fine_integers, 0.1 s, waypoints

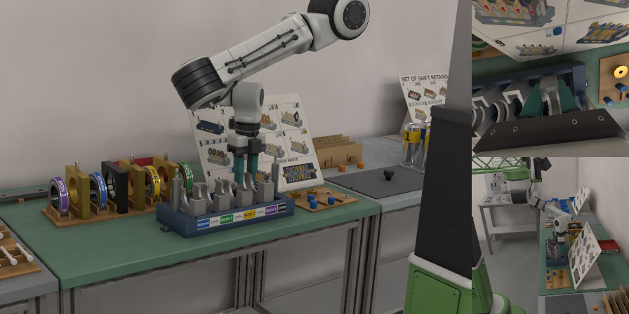R 569 63 85, -1 0 -100, 0 -100 0, 32. Base. Camera -752 1068 584, 78 -57 -26, -58 -81 5
56896,6308,8532,-31392,-23,89,3184,0,0,0

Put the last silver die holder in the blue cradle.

57048,6293,8112,-31437,-2,-78,0,37,-3,2
